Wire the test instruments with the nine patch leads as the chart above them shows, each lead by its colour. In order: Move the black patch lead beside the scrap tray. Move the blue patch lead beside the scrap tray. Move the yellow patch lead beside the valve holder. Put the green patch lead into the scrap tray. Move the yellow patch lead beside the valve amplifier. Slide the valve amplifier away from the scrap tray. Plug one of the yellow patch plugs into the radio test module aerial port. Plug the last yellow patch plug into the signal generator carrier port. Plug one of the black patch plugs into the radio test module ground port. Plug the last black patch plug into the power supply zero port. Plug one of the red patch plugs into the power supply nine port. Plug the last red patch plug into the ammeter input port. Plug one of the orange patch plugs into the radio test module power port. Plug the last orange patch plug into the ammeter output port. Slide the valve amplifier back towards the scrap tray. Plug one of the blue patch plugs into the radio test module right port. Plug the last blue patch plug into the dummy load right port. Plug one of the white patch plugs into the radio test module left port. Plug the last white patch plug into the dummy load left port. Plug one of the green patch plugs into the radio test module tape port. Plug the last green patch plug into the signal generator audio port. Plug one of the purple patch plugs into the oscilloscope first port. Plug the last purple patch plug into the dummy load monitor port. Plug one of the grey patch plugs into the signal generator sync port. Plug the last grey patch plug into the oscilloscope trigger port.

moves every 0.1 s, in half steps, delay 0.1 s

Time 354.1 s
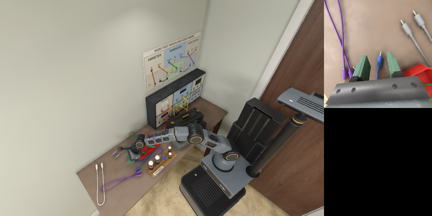C543 R447755390454587482461499592042e552690400

hold
hold
R501500502500500500483
R504504502
R507506503
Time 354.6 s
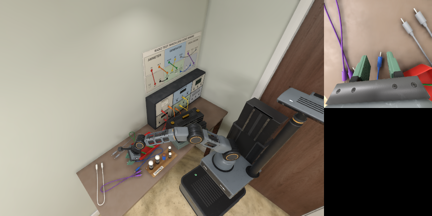C543 R447755390454587481461499592042e552690400

R507508503
R504510502
R502512499
R500512500
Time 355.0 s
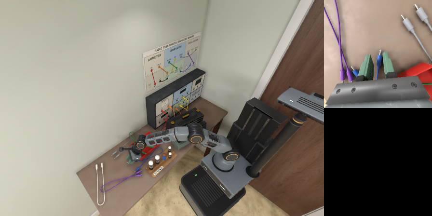C543 R448757391454587481461499592025e553690400

R500512500
R500512500
R500512500
R500512500
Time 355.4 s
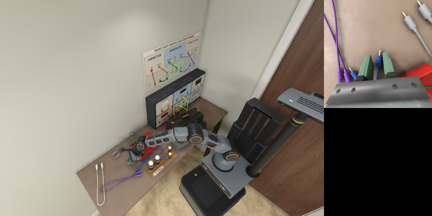C543 R448759390453586481461499592025e552690400

R500512500
R500500500
hold
hold
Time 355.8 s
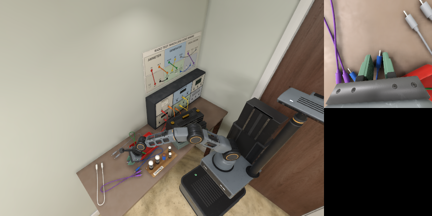C543 R448760390453586481461500592025e552691400

hold
hold
hold
R500500500500500500475
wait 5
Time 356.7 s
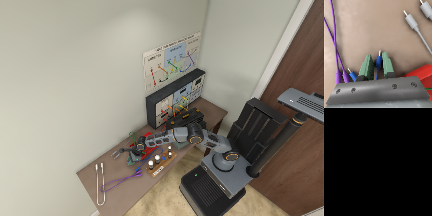C543 R448760390454587481461499592014e552691400

hold
hold
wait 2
R500472500497502502500
R501442502492504506500
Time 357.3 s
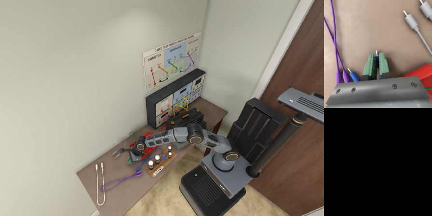C543 R448760390454587481461499592010e552691400

R502414503489506509500
R503404505489506512500
R501394504489506517500
R498390504490508518500
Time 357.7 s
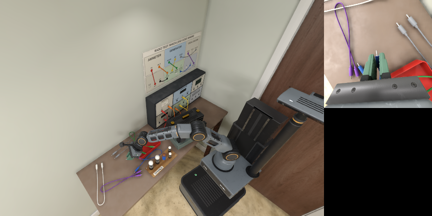C543 R448742391446581477465504594010e559681402

R496380501487508520500
R495366496484510523500
R501342494481510529500
R507322493479510533500
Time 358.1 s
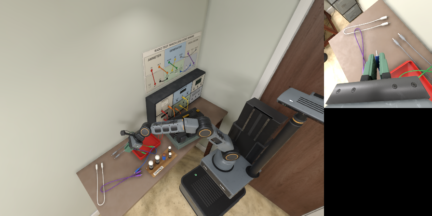C543 R447715391433569474471508595010e567673402

R513310494478510539500
R514306493477512541500
R518304495476512544500
R522300497478512546500
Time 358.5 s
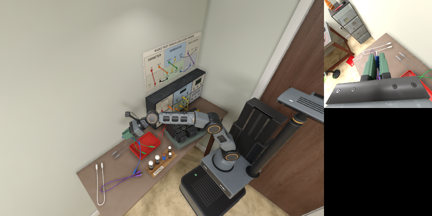C543 R449681390416547471475515596010e575667402

R529304505476510547500
R532320505476510544500
R534346504478508539500
R533372500480506532500
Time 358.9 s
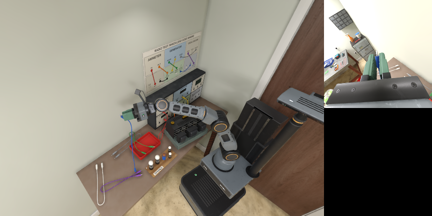C543 R456636390404508474476524594010e583663401

R531394499483504528500
R529408500486504526500
R528416506488504525500
R529418512488504522500
